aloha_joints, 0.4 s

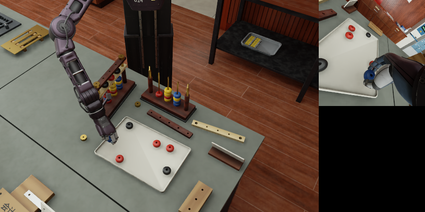R joints 71 33 -120 65 93 -12 -3, 558 -157 65, -3 -3 -100, 79 61 -4, 26, tips 14 20 105, 20 58 105, 5 60 105, -8 36 48, -18 34 44. Torso joints 820. Base. Camera 1270 36 1061, -66 1 -75, 2 100 -1
[1.233, 0.572, -2.096, 1.132, 1.625, -0.212, -0.055, 0.32, 0.014, 0.020, 0.105, 0.020, 0.058, 0.105, 0.005, 0.060, 0.105, -0.008, 0.036, 0.048, -0.018, 0.034, 0.044, 0.820, 0.000, 0.000, 0.000]

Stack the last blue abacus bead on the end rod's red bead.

[1.432, 0.601, -2.155, 1.558, 1.374, -0.479, 0.110, 0.14, 0.014, 0.026, 0.104, 0.020, 0.055, 0.105, 0.005, 0.056, 0.104, -0.008, 0.036, 0.047, -0.018, 0.036, 0.043, 0.820, 0.000, 0.000, 0.000]
